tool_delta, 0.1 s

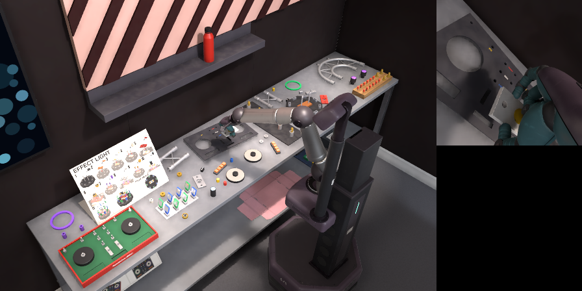R 42 1466 1737, 14 98 13, -65 -1 76, 25, tips 16 20 106, 16 74 107, 7 45 62, -10 42 56, -22 42 51. Base. Camera 1588, -1 67 75, 100 1 0

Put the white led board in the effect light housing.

R410493505500500501485t500509498i501492497m500500500r499501499l501499500
